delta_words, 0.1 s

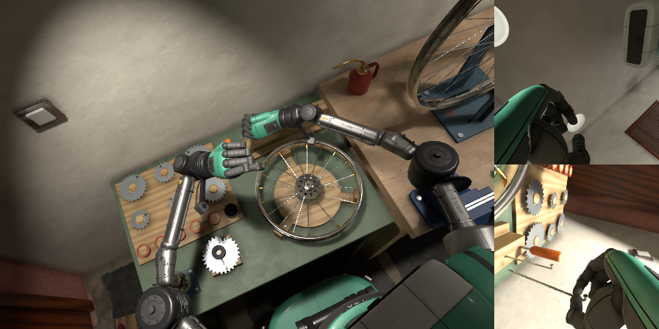R -112 988 569, -60 49 63, -73 -4 -68, 0, tips 17 38 106, 19 51 108, 6 44 65, -10 41 58, -22 41 52. L -42 713 303, 100 -4 3, 2 93 37, 6, tips 18 -32 106, 18 -62 108, 7 -43 74, -10 -40 66, -21 -39 60. Base. Camera 1181, -10 91 39, 99 11 0

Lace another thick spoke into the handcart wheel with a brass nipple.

R right 4 up 21 near 6 tipnear 6 cw 5 tipleft 8t500504498i500497498m500500500r500500500l501499500 L right 8 away 2 cw 1 tipleft 2 close 1t500500500i500500500m500500500r500500499l500500499 B500500500
